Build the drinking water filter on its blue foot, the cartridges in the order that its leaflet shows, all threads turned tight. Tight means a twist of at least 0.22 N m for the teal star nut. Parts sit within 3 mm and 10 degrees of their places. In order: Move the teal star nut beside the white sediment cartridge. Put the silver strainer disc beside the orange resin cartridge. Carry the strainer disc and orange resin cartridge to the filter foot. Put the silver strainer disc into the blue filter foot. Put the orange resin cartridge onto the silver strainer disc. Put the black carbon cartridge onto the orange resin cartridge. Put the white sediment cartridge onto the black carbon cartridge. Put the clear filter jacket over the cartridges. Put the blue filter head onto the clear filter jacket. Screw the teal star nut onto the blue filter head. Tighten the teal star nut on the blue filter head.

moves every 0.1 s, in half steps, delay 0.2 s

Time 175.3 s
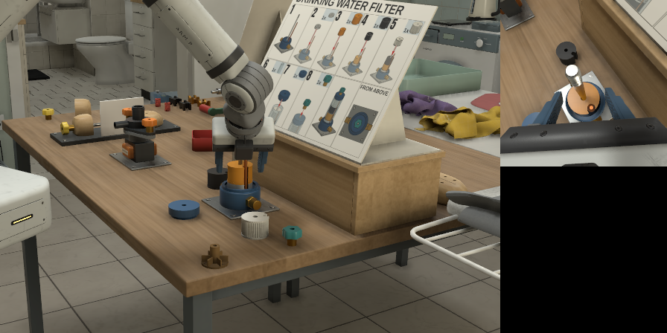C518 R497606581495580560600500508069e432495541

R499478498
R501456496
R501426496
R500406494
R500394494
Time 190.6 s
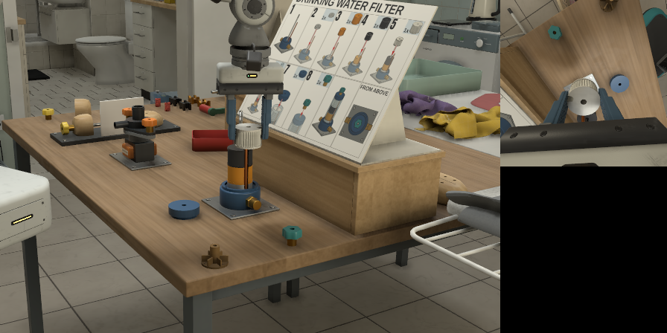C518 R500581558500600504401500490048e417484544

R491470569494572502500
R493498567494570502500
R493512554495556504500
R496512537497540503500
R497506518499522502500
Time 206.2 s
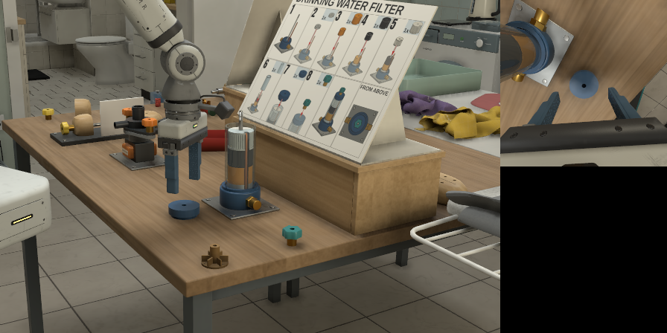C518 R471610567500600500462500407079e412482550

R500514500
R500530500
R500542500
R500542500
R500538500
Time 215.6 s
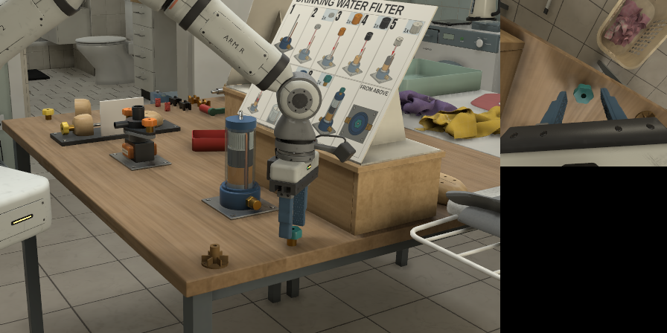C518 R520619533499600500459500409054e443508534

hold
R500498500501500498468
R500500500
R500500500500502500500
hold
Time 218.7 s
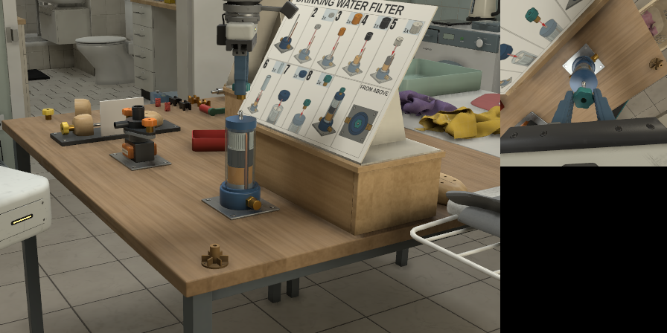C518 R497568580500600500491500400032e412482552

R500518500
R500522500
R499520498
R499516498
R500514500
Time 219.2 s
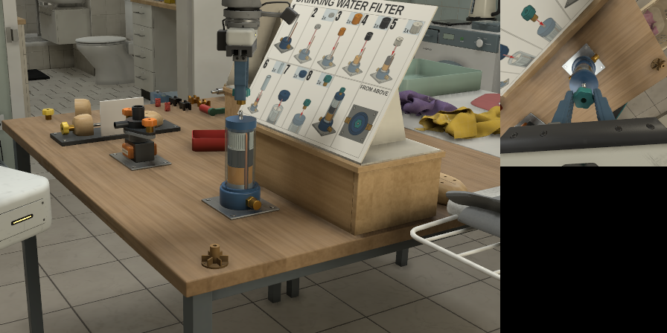C518 R497571580500600500491500400032e413483552

R500512500
R500512500
hold
hold
hold
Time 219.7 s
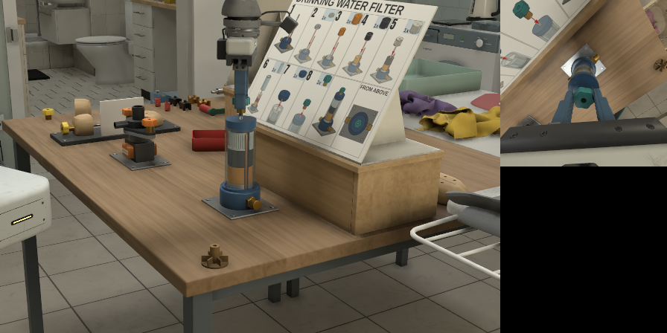C518 R497575580500600500491500400032e414484552

R500506500
R500512500500508500500
R500510500500548500500
R500504500500592500500
R500504500500614500500
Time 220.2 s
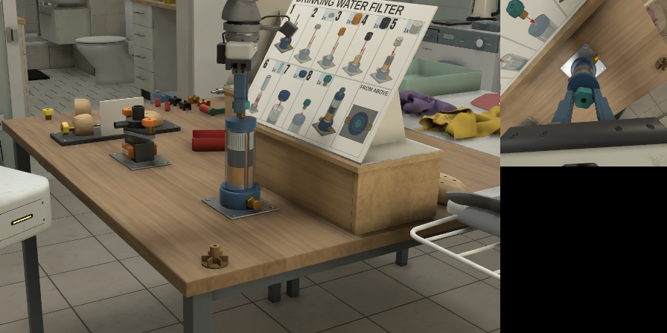C518 R497576580500600500486500401032e415484553

R500504500498620501500
R500504500498620501500
R500504500498620501500
R500504500498620501500
R500504500498622501500
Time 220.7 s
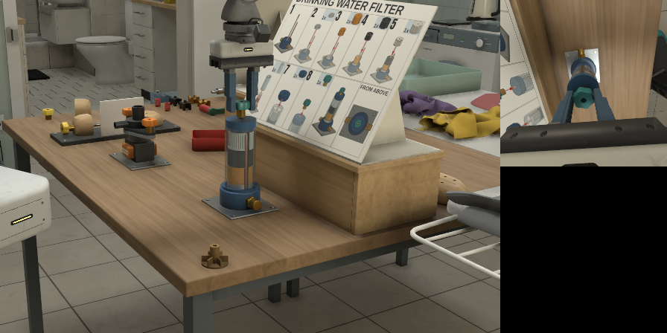C518 R497576580500600501408500461032e415484553

R500504500498622501500
R500504500498620501500
R500504500499620502500
R500504500499620502500
R500504500499620502500
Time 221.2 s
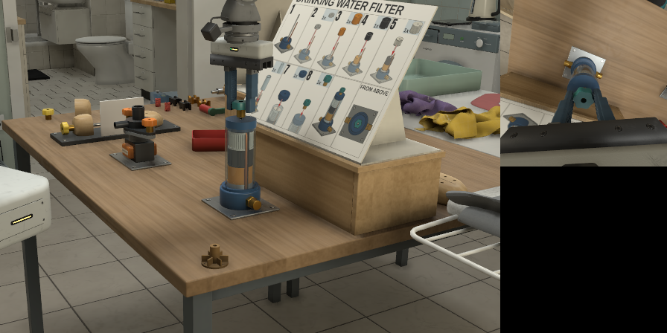C518 R497576580501600501422500563032e414484553

R500504500499622502500
R500504500499622502500
R500504500499620502500
R500504500501620502500
R500504500501620502500
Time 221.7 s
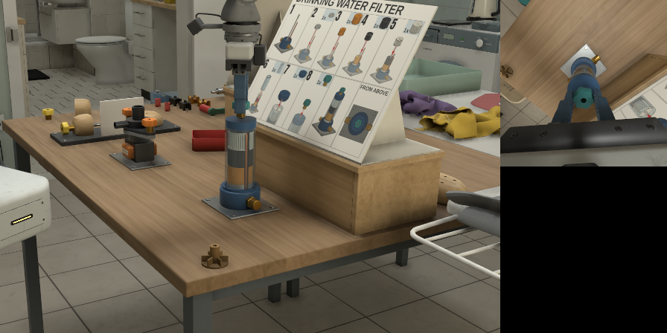C518 R497576580501600500520500598032e415484553

R500504500501620502500
R500504500501622502500
R500504500501622502500
R500504500501620502500
R500504500501620502500
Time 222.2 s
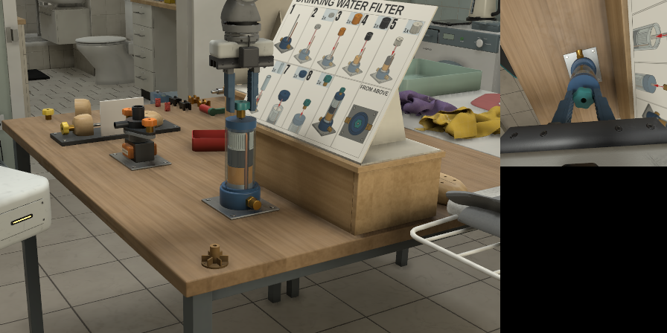C518 R497576580501600500596499528032e415484553

R500504500501620502500
R500504500501620502500
R500504500501614502500
R500504500501574502500
hold
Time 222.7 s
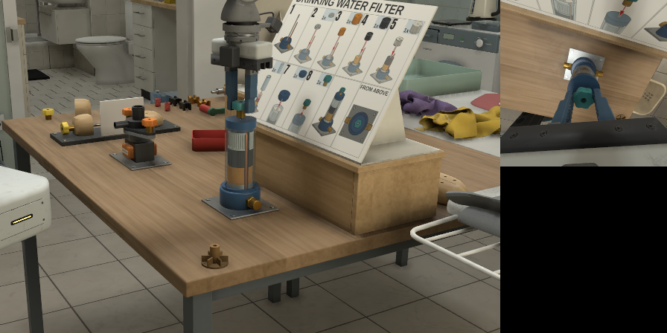C518 R497576580501600500571500429032e415484553

hold
hold
R500504500501500502510
hold
hold
hold
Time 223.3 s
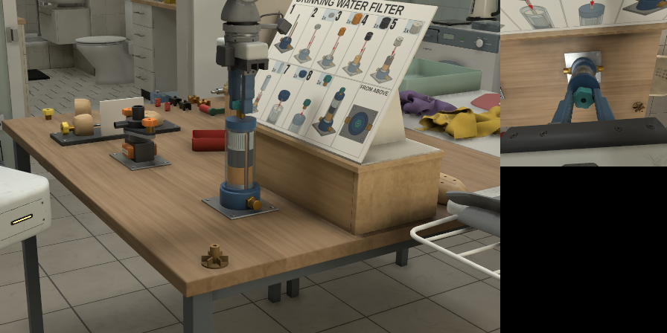C518 R497577580500600500553500415033e415484553

R500496500500474500500
R500498500500428500500
R500498500502394499500
R500498500502382499500
R500498500502380499500
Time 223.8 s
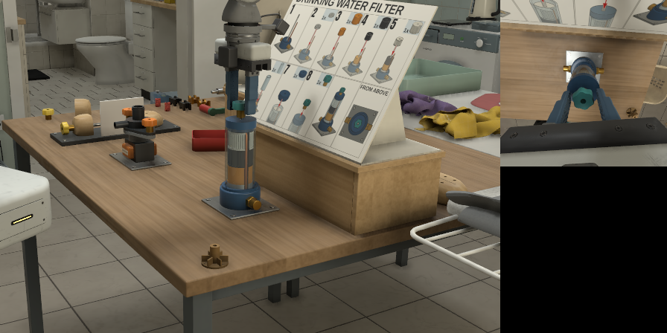C518 R497577580500600500571500430042e415484553

R500500500500378500500
R500500500500380500500
R500500500500380500500
R498500501502380499500
R498500501500380500500
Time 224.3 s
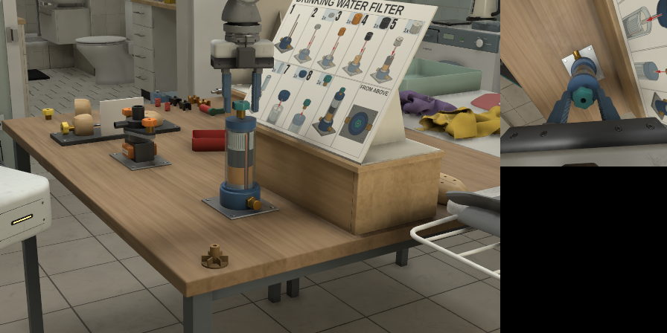C518 R497577580500600500595500530042e415484553

R500500500500380500500
R500500500501378502500
R500500500501378502500
R500500500502380499500
R500500500502380499500
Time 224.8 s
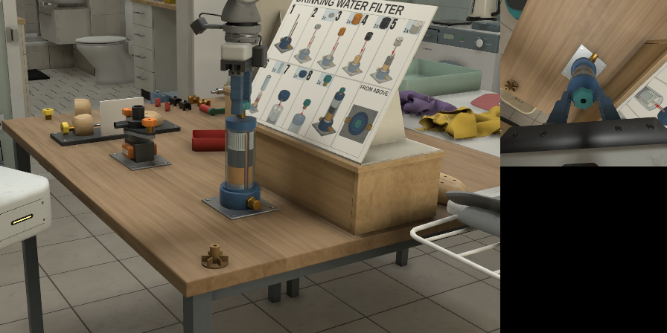C518 R497577580500600500517500598042e415484553

R500498500500380500500
R500498500500380500500
R500500500500380500500
R500500500502380499500
R500500500502380499500
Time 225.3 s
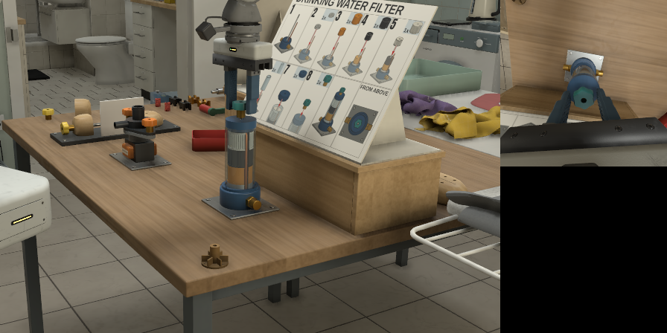C518 R497577580500600500421500561042e415484553

R500500500500380500500
R500500500500378500500
R500500500502378499500
R500500500502380499500
R499498498500406500480
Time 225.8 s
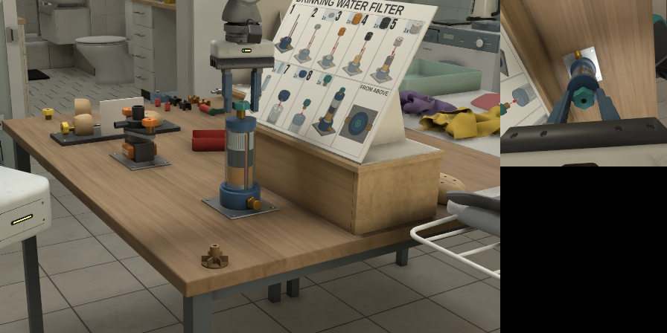C518 R497577580500600500409500458042e415484553

R500500500500452500500
hold
hold
hold
hold
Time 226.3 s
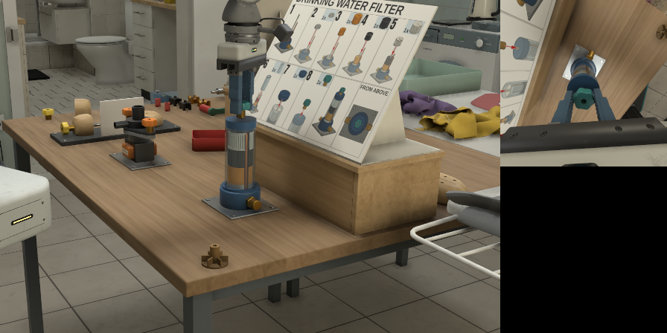C518 R497577580500600500454500411032e415484553

R500500500500526500500
R500500500500572500500
R500500500500606500500
R500498500498620501500
R500498500498622501500
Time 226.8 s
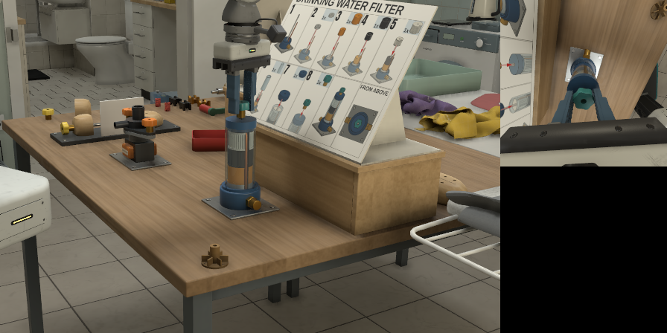C518 R497577580500600500427500432032e415484553

R500498500498620501500
R500498500498620501500
R501498502498620501500
R501498502498620501500
R501498502498620501500
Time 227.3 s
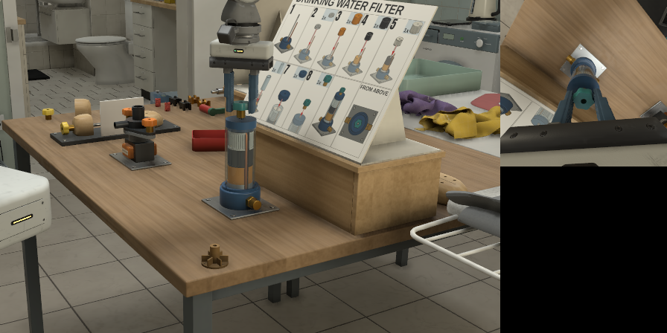C518 R497577580500600501406500533032e415484552

R500498500499622502500
R500498500499622502500
R500498500499620502500
R502498499498620501500
R502498499498620501500
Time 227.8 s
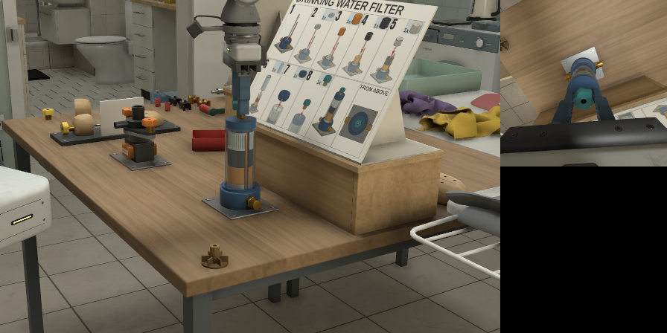C518 R497577580500600501486499599032e415484553

R502498499498620501500
R502498499499620502500
R502498499499622502500
R500498500499622502500
R500498500498620501500
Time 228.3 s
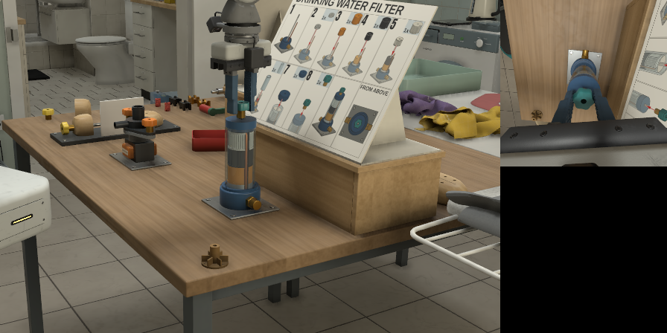C518 R497577580500600501581499559032e415484553

R499498498499620502500
R499498498499620502500
R499498498499620502500
R499498498499620502500
R499498498499596502500
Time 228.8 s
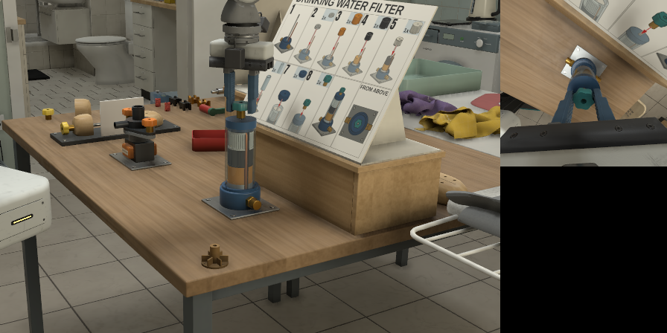C518 R497577580501600501589500455032e415484553

R499498498501550502500
hold
hold
R500498500501498502510
hold
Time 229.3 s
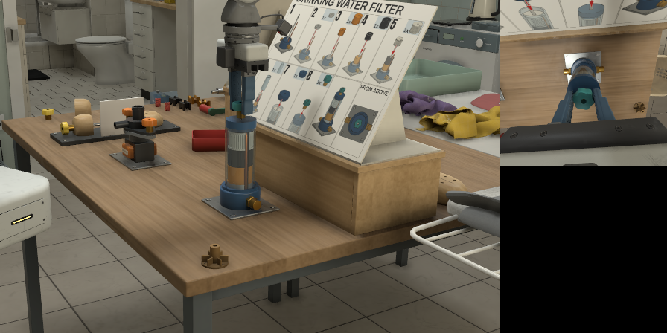C518 R497577580501600500553500415032e415484553

hold
hold
R498500501500492500500
R498500501500452500500
R498500501500408500500
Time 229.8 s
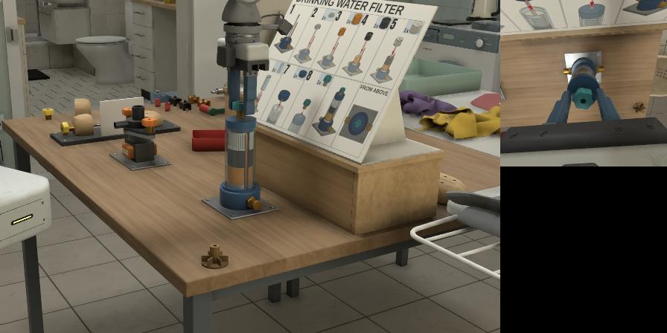C518 R497577580500600500554500416042e415484553

R500502500500384500500
R500500500500380500500
R500500500500380500500
R500498500500380500500
R500500500501380502500
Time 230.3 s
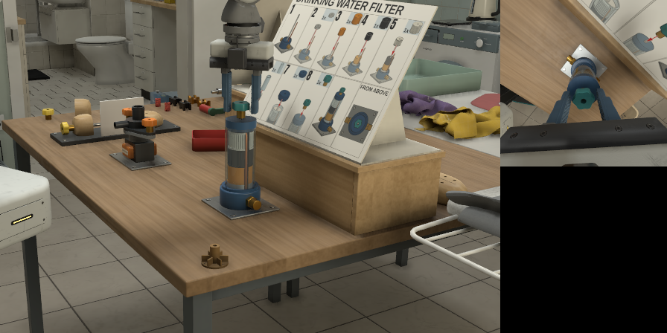C518 R497577580500600500599500487042e415484553

R500500500501380502500
R500500500502380499500
R499498498502378499500
R498498499500378500500
R500500500500380500500
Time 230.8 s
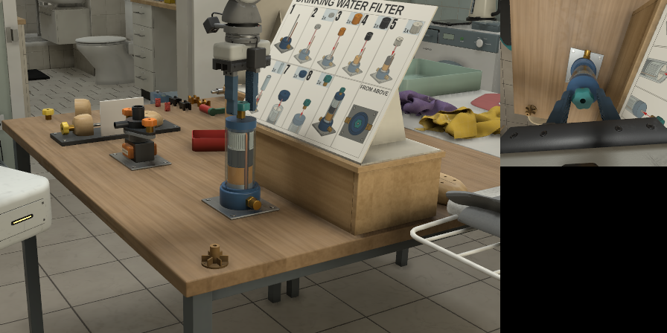C518 R497577580500600500558500582042e415484553

R501500502500380500500
R500500500500380500500
R500500500500380500500
R500500500501380502500
R500500500501380502500
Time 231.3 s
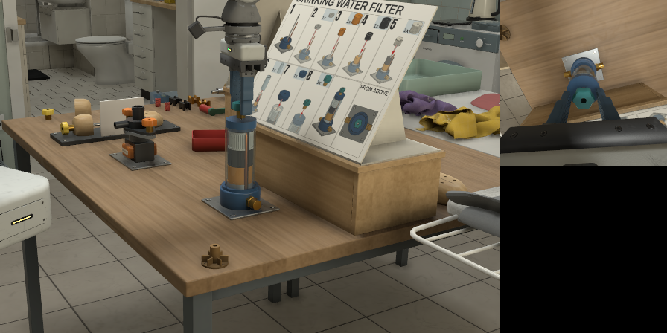C518 R497577580500600500454500589042e415484553

R500500500502380499500
R500498500502380499500
R499498498502380499500
R500500500500378500500
R500500500500378500500
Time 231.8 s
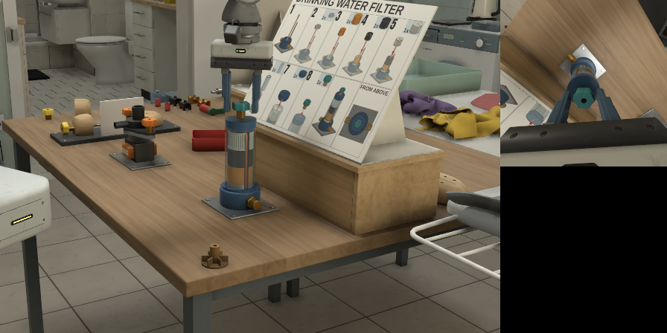C518 R497577580500600500400500500042e415484553

R498500501502380499500
R500500500502388499480
R500500500500428500500
R500500500500472500500
hold
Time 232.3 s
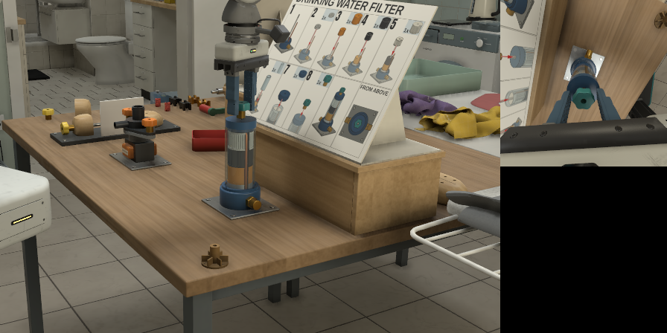C518 R497577580500600500449500414042e415484553

hold
hold
R500498500499508498500
R500498500499548498500
R500498500500592500500
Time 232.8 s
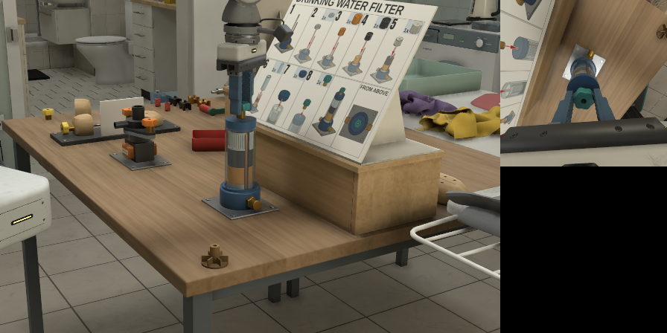C518 R497577580500600500453500412032e415484553

R500498500500616500500
R500498500498620499500
R500498500498620501500
R500498500498620501500
R500498500498622501500
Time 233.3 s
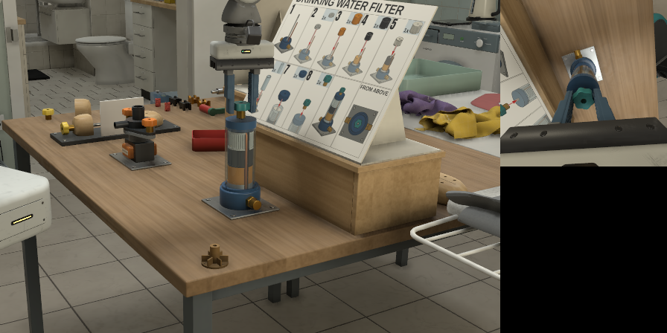C518 R497577580500600500402500479032e415484553

R500498500498622501500
R500498500498620501500
R500498500498620501500
R500498500498620501500
R500498500499620502500
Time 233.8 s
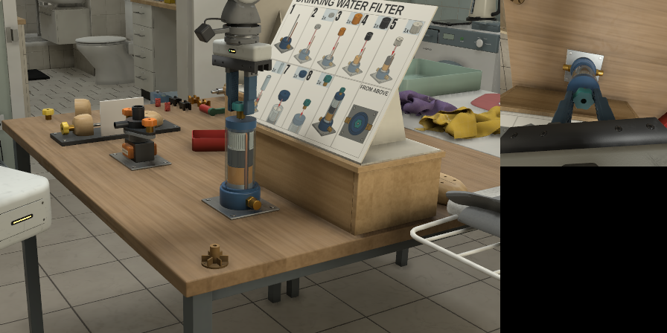C518 R497577580500600501436500577032e415484553

R500498500499620502500
R500498500499622502500
R500498500498622501500
R500498500498620501500
R500498500499620502500
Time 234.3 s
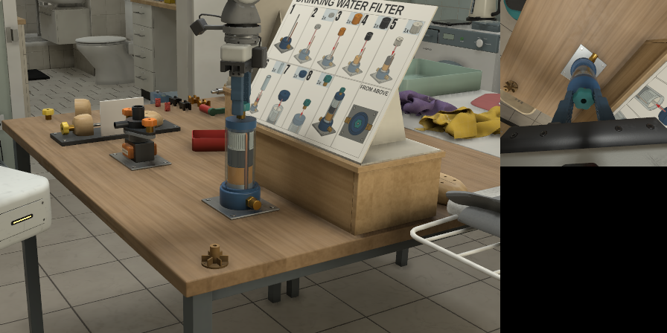C518 R497577580500600501539499592032e415484553

R500498500499620502500
R500498500499622502500
R500498500499622502500
R500498500499620502500
R500498500499620502500
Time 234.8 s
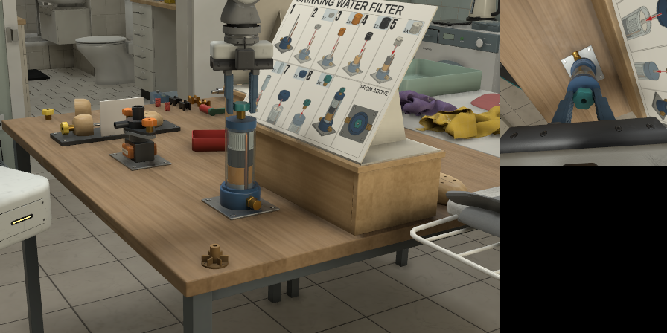C518 R497577580501600501600499507032e415484553

R500498500499620502500
R500496500499612502500
R500496500501572502500
R500496500501528502500
R500496500501506502500
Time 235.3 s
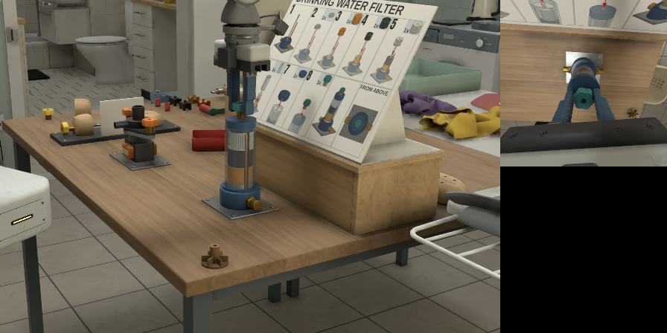C518 R497577580501600500558500418032e415484553

hold
hold
R500496500501498502510
hold
hold
hold
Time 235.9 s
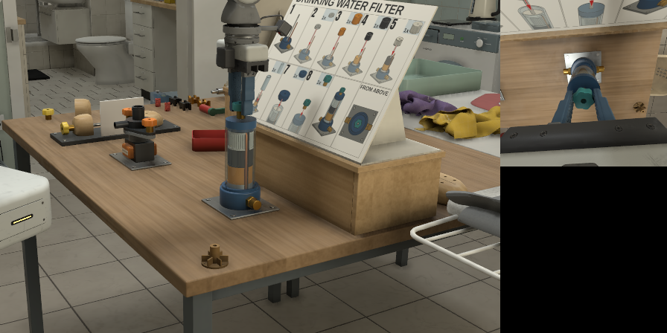C518 R497577580500600500553500415032e415484553

R498502501500492500500
R498502501500452500500
R498502501500408500500
R500502500500384500500
R500500500500380500500
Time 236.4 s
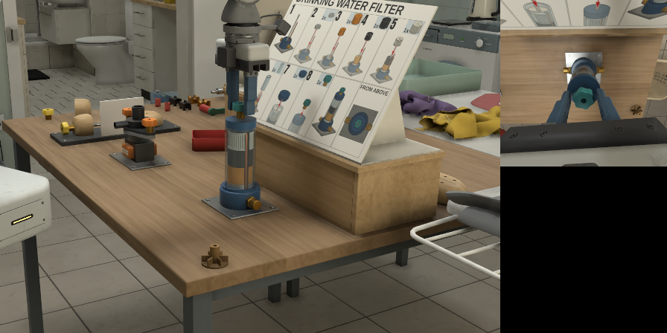C518 R497577580500600500564500423042e415484553

R500498500502380501500
R500498500502380501500
R499500498500380500500
R499500498500380500500
R500500500500380500500
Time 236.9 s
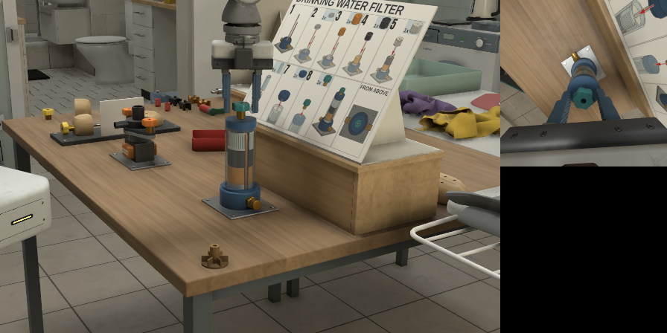C518 R497577580500600501598500519042e415484553

R500500500502380499500
R500500500502378499500
R500498500500378500500
R500500500500380500500
R500500500500380500500
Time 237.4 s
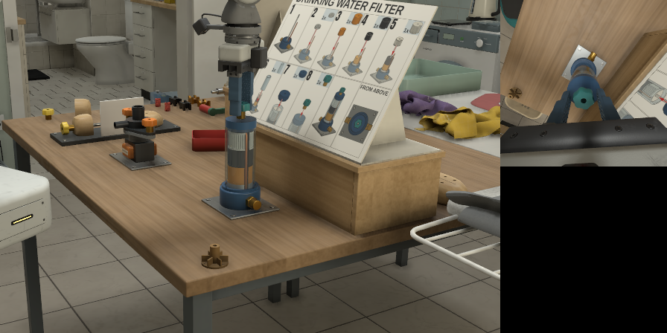C518 R497577580500600501528499596042e415484553

R500500500500380500500
R500500500500380500500
R498500501500380500500
R498498501502380499500
R500498500502380499500
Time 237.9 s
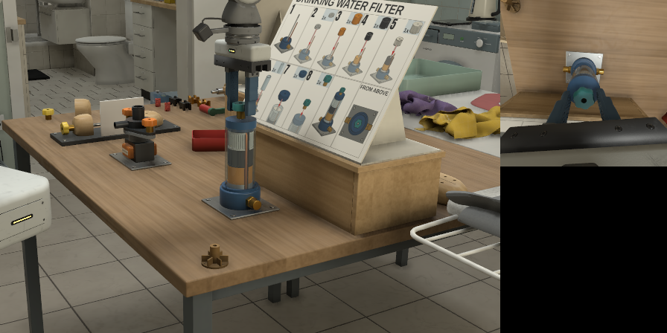C518 R497577580500600500428500569042e415484553

R500500500500380500500
R500500500500378500500
R500500500500378500500
R500500500500380500500
R500500500500388500480
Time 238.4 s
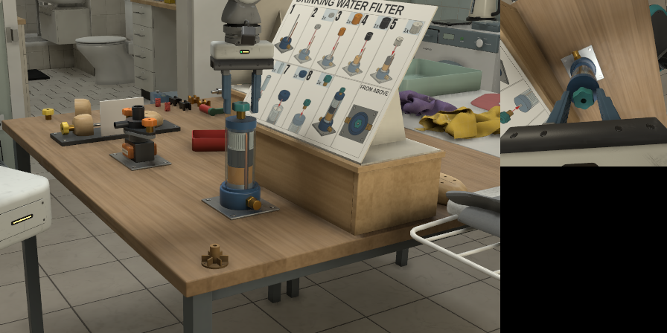C518 R497577580500600500405500468042e415484553

R500498500502428499500
R500498500502472499500
hold
R500500500
hold
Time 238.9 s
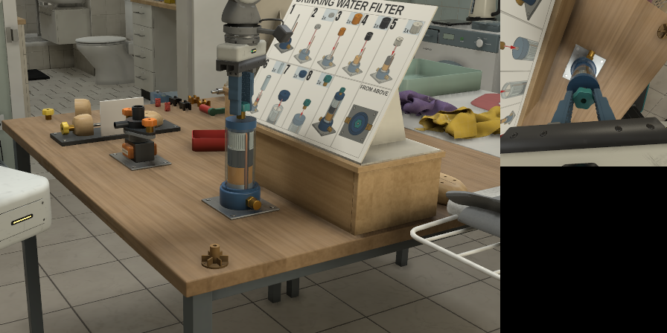C518 R497577580500600500453500411032e415484553

R500500500500508500500
R500500500500548500500
R500500500498594501500
R500500500498616501500
R500500500498620501500
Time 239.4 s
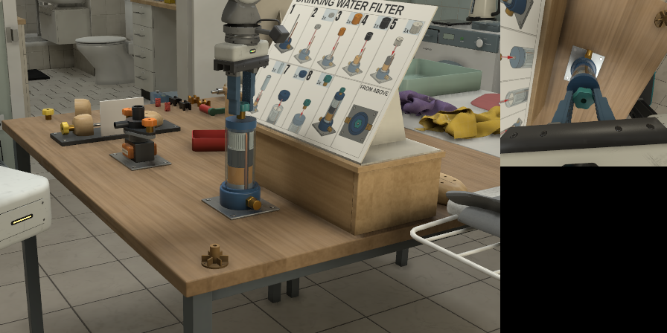C518 R497577580500600501435500424032e415484553

R500500500498620501500
R500500500498620501500
R500500500498620501500
R500500500499620502500
R500500500499620502500
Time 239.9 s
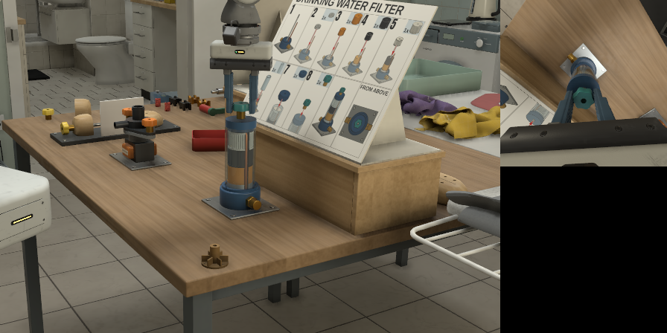C518 R497577580501600501403500522032e415484553

R500500500499622502500
R500498500499622502500
R500498500499620502500
R500498500499620502500
R500498500501620502500
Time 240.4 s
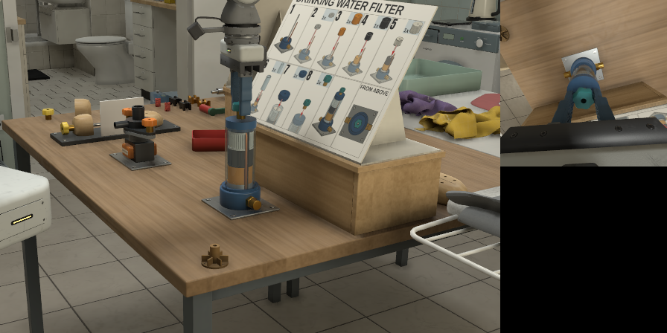C518 R497577580501600500475500597032e415484553

R500498500501622502500
R500498500498622501500
R500498500498620501500
R500498500501620502500
R500498500499620502500
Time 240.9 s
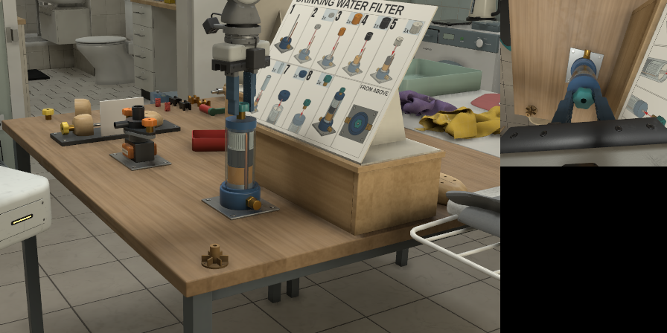C518 R497577580501600500575499567032e415484553

R500498500499620502500
R500498500499622502500
R500498500499622502500
R500498500499620502500
R500498500501612502500
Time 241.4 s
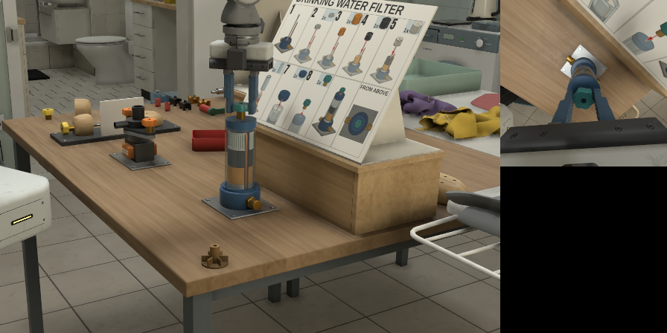C518 R497577580501600500594500465032e415484553

R500498500501572502500
R500498500501528502500
hold
hold
R500498500500500500510
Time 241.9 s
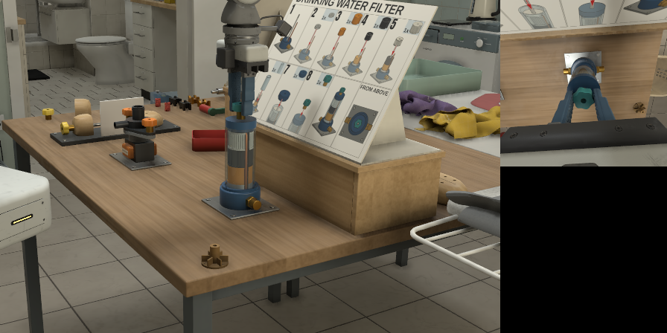C518 R497577580500600500553500415032e415484553

hold
hold
hold
R500500500501492502500
R500500500501452502500
R500502500500408500500
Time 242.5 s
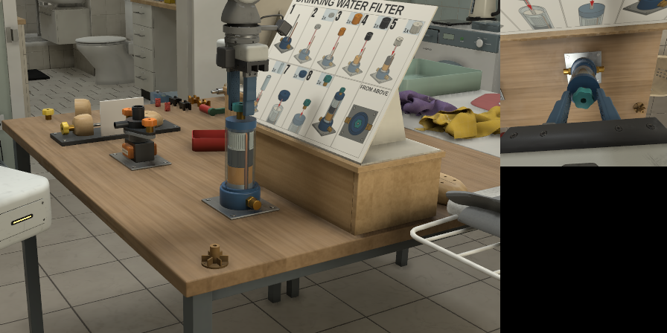C518 R497577580500600500554500416042e415484553

R498502501500384500500
R498500501500380500500
R500500500502380499500
R500500500502380499500
R499498498500380500500
